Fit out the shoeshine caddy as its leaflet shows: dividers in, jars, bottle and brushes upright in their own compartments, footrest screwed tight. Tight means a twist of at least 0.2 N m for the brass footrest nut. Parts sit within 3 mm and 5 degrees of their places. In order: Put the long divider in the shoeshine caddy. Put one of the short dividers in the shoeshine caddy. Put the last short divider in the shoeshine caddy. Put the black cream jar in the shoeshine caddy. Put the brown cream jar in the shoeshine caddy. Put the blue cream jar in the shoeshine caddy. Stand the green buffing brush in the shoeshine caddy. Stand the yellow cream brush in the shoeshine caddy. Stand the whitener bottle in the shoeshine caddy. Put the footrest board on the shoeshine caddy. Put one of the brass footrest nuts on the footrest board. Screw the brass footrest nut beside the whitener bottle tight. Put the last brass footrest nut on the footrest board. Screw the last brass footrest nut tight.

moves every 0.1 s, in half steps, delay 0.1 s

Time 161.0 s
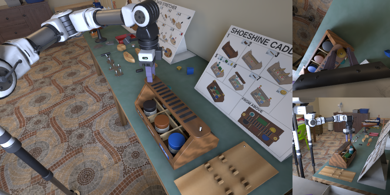C541 R497589381500600500524500597035e416543421

R500502500502424499500
R501502502500398500500
R501502502500392500500
R503502500500392500500e500498500
R503502500502392499500
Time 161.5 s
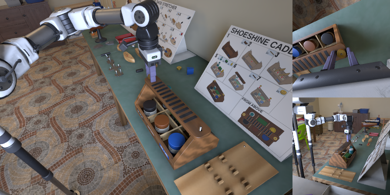C541 R497589381500600500459500591035e415541421

R501502502502392499500
R501502502500392500500
R501502502500392500500
R501502502502392499500
R501502502502392499500
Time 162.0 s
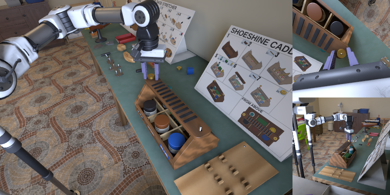C541 R497589381500600500401500517035e415538421

R500502503500392500500
R500502500499392498500
R500502500502392499500
R500502500502392499500
R502502499499392498500
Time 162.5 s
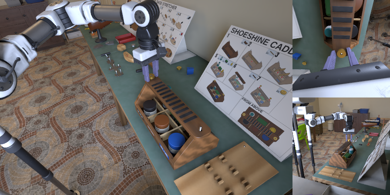C541 R497589382500600501431500428035e415534421

R502502499499392498500e499492498
R502502499500392500500
R501502502502392499500
R501502502502392499500
R501502502500392500500
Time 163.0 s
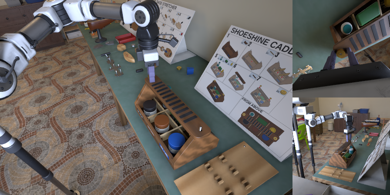C541 R497589381500600500522500402035e414530420

R503502500500392500500
R501502502502392499500
R501502502502392499500
R501502502500392500500e499482496
R500502500500392500500
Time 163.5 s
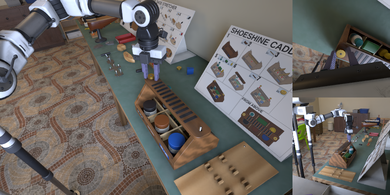C541 R497589381501600500593500464035e414524419

R500502500502392499500
R500502500502394499500
R500502500500428500500
R500502497498470501500
R502502499500494500500
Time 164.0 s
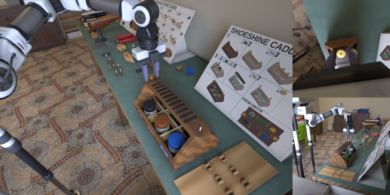C541 R497589382500600500587499550035e414518417

hold
R500502500500502500465
hold
hold
R500502500500500500500
hold
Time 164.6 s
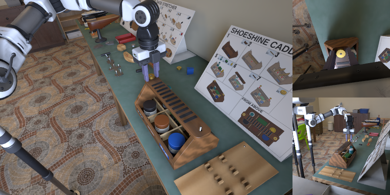C541 R497589381500600500585500552031e414518417

hold
R501502502500504500500
R501502502500536500500
R501502502500578500500
R501502502500602500500
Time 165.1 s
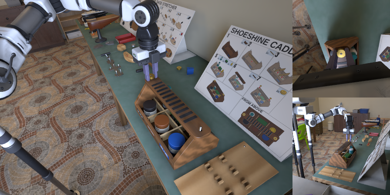C541 R497589381500600500590500544024e414519417

R501502502500608500500e502530509
R503502500501610502500
R503502500501610502500
R503502500500610500500
R503502500500608500500e502528506
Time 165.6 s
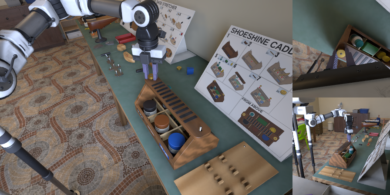C541 R497589381500600500588500453024e414525419

R503502500501586502500
R503502500501558502500
R503502500500542500500
R503502500500540500500
R503502500500538500500
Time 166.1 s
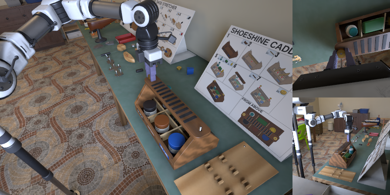C541 R497589381501600500539500408024e414529420

R504502499500540500500
R504502499501562502500
R504502499501588502500
R504502499500604500500
R504502499500610500500e507526502
